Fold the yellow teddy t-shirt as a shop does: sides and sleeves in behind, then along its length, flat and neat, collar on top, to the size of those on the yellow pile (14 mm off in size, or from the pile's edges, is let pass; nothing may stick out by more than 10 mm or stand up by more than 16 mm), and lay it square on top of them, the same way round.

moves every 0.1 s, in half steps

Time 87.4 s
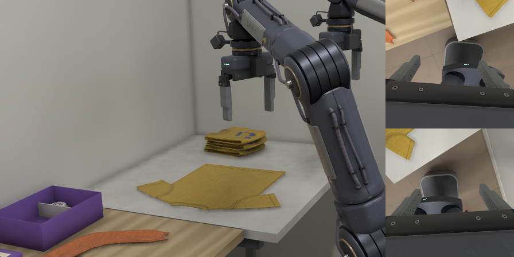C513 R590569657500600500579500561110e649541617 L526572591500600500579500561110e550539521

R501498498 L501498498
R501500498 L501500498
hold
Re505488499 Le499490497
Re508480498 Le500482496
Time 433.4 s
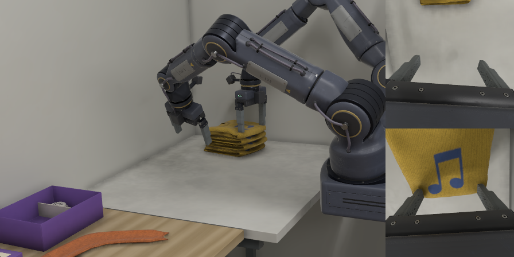C513 R541621763500600500567500574103e597515734 L494616720520587545573517434110e518534630

R498462499
R497458501
R500472500
hold
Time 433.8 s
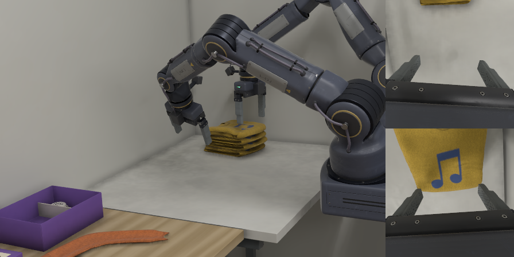C513 R541615763500600500567500574106e599512733 L494616719520587545573517434110e518534630

hold
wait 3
R496486502
R490474506500500500503
R485464510
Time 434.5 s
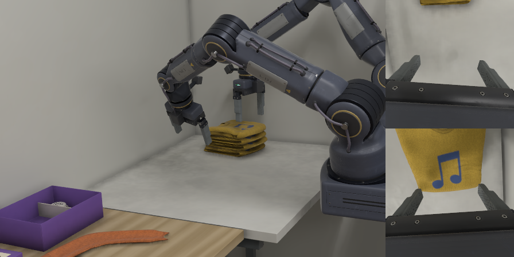C513 R539612764500600500567500574106e599512733 L494616720520587545573517434110e518534630

R481462512500500500504
R477458517
R472458521
R469464526
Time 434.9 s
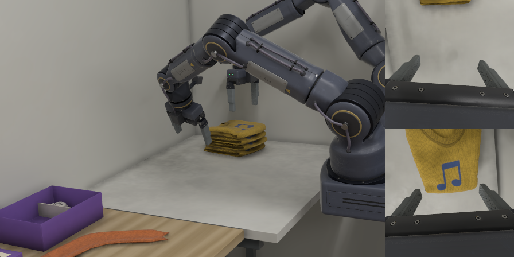C513 R534604767500600500567500574110e597513733 L494616720520587545573517434110e518534630

R468468528
R466472527
R469476526
R473484523
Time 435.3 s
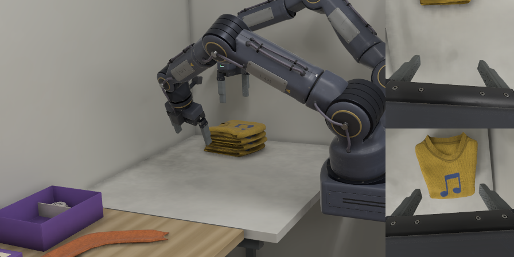C513 R527598773500600500567500574110e592518735 L494616720520587545573517434110e518534630

R478490518
R489494507
hold
R501498498
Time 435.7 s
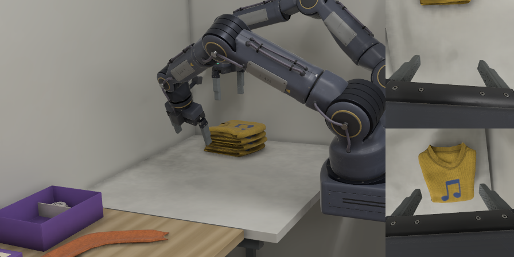C513 R524597776500600500567500574110e590521736 L494616720520587545573517434110e518534630

hold
R502498497 L502498497
R507496492 L501494487
R513494485502498501500 L501490475499498502500
R520492477 L500486463496498502500
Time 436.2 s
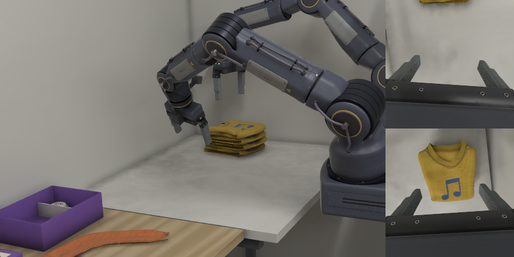C513 R525597775500600500566500575110e591519735 L493615717520587545573517434110e518533628

R525492473 L501484454495500501500
R530494469 L500482447493500500500
R532494461 L500480440492498502500
R533492455 L501476434491498504500
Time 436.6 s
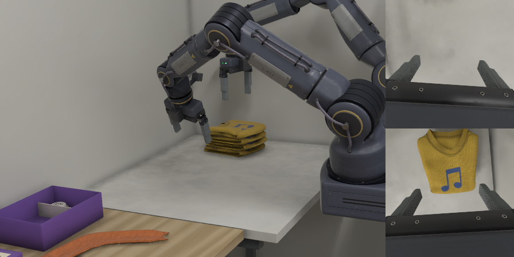C513 R531596768500600500566500575110e597513732 L493611707518590541574515434110e520526621

R536492449 L502474429489500503500
R539492444 L505474424487500502500
R541494441 L505476420487498502500
R541494433 L502474416487498502500
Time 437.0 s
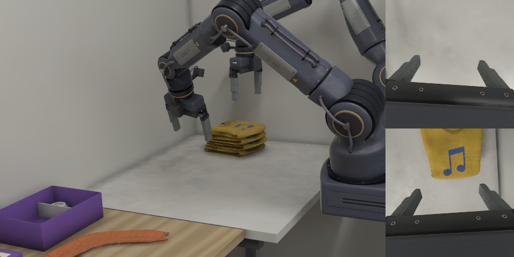C513 R538595757500600501566500575110e605505727 L494606691516593533574511434110e524518613

R538494430 L505474415487500502500
R536494426 L507474416487500502500
R533494422 L507474416486500504500
R529494422 L507476421486500504500
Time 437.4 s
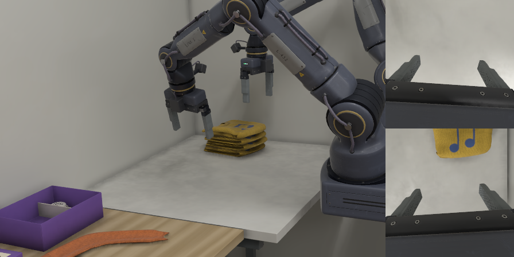C513 R546594742500600501566500575110e613500722 L494601674514596525574507433110e530511603

R526496423 L506478425487500502500
R523498428 L507482432488500500500
R521498436 L506484441488500500500
R518496446 L506486450490500501500
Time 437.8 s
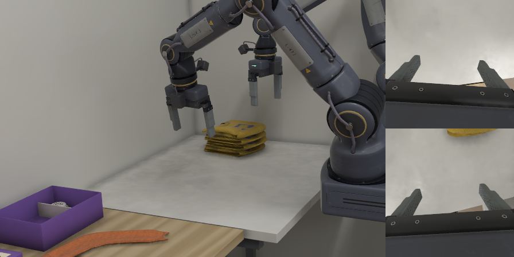C513 R550593727500600501566500575110e619497718 L495597660512598517574502433110e536507597

R514498455 L505486459493500500500
R509498473 L503492474
hold
R503500499
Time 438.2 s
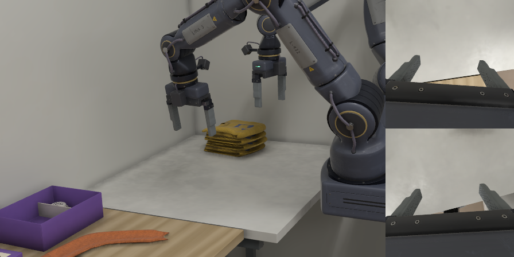C513 R552593721500600501566500575110e620496716 L495596654512598514574500433110e538505595

R503500499 L502498501499500502500
hold
hold
L503500499
